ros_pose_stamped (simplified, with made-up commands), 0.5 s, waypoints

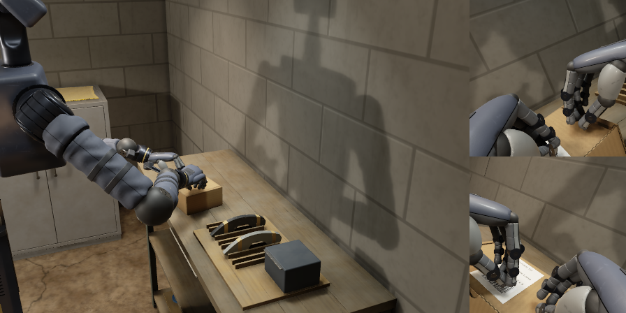R 543 12 96, 30 47 -83, 82 32 48, 2, tips 15 40 125, 21 58 126, 4 56 126, -13 57 123, -29 59 111. L 528 76 99, 34 -44 -83, -84 26 -48, 0, tips 14 -45 123, 22 -51 126, 4 -50 125, -12 -53 121, -27 -53 109. Base. Camera -76 -1377 809, 46 81 -37, 87 -50 0
right_pose: {position: {x: 0.5430, y: 0.0124, z: 0.0958}, orientation: {x: 0.505, y: 0.812, z: 0.293, w: 0.005}}
right_gripper: {position: 0.0021}
right_thumb: {thumb_x: 0.0148, thumb_y: 0.0397, thumb_z: 0.1246}
right_index: {index_x: 0.0215, index_y: 0.0575, index_z: 0.1260}
right_middle: {middle_x: 0.0040, middle_y: 0.0561, middle_z: 0.1260}
right_ring: {ring_x: -0.0134, ring_y: 0.0567, ring_z: 0.1229}
right_little: {little_x: -0.0293, little_y: 0.0587, little_z: 0.1108}
left_pose: {position: {x: 0.5278, y: 0.0757, z: 0.0986}, orientation: {x: -0.534, y: 0.794, z: -0.291, w: 0.019}}
left_gripper: {position: 0.0000}
left_thumb: {thumb_x: 0.0141, thumb_y: -0.0448, thumb_z: 0.1229}
left_index: {index_x: 0.0217, index_y: -0.0513, index_z: 0.1255}
left_middle: {middle_x: 0.0039, middle_y: -0.0501, middle_z: 0.1251}
left_ring: {ring_x: -0.0121, ring_y: -0.0526, ring_z: 0.1210}
left_little: {little_x: -0.0271, little_y: -0.0529, little_z: 0.1093}
base: {forward: 0.0000, left: 0.0000, turn_left: 0.000}

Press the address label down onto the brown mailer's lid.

right_pose: {position: {x: 0.5292, y: -0.0569, z: 0.1582}, orientation: {x: 0.506, y: 0.811, z: 0.293, w: 0.007}}
right_gripper: {position: 0.0695}
right_thumb: {thumb_x: 0.0148, thumb_y: 0.0047, thumb_z: 0.1246}
right_index: {index_x: 0.0215, index_y: 0.0889, index_z: 0.1251}
right_middle: {middle_x: 0.0040, middle_y: 0.0891, middle_z: 0.1249}
right_ring: {ring_x: -0.0123, ring_y: 0.0900, ring_z: 0.1216}
right_little: {little_x: -0.0275, little_y: 0.0894, little_z: 0.1094}
left_pose: {position: {x: 0.5131, y: 0.1706, z: 0.1560}, orientation: {x: -0.533, y: 0.794, z: -0.292, w: 0.020}}
left_gripper: {position: 0.0634}
left_thumb: {thumb_x: 0.0149, thumb_y: -0.0041, thumb_z: 0.1244}
left_index: {index_x: 0.0210, index_y: -0.0840, index_z: 0.1261}
left_middle: {middle_x: 0.0046, middle_y: -0.0835, middle_z: 0.1254}
left_ring: {ring_x: -0.0123, ring_y: -0.0856, ring_z: 0.1222}
left_little: {little_x: -0.0287, little_y: -0.0883, little_z: 0.1099}
base: {forward: 0.0000, left: 0.0000, turn_left: 0.001}
